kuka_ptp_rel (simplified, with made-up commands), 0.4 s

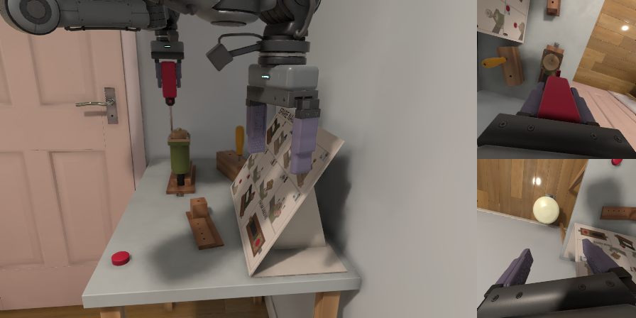R joints -31 2 -3 120 6 -89 -3, 253 -241 287, 0 0 -100, 0 100 0, 94. L joints -17 1 15 118 28 -103 31, 299 372 340, 0 -2 -100, -95 30 0, 46. Torso joints 778. Base. Camera -11 -576 414, 49 82 -31, 86 -51 2

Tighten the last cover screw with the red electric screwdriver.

R: PTP_REL {A1 -0.05, A2 -0.01, A3 0.04, A4 0.02, A5 -0.01, A6 0.01, A7 -0.03}
L: PTP_REL {A1 3.57, A2 3.32, A3 -3.97, A4 -0.50, A5 -0.62, A6 -3.50, A7 5.31}
L: GRIP(37.5)
